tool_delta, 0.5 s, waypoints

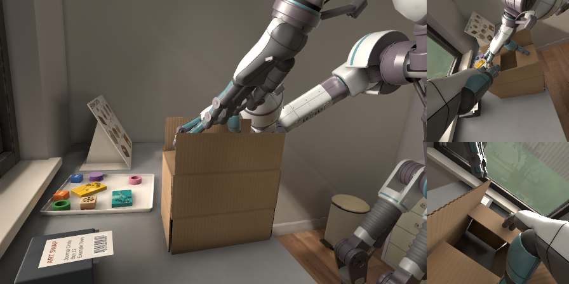R 20 201 654, -1 100 0, -94 -1 -34, 119, tips 21 -35 139, 30 149 140, 6 153 138. L 94 87 419, 12 98 -16, 65 -20 -73, 35, tips 72 -128 92, 38 -177 119, 7 -190 125. Base. Camera 1177, 2 25 97, 100 -7 0

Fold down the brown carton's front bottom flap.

R499500512500500500500t501509505i500494503m500495502 L547511562524502496500t500500500i500500500m500500501 B500500500
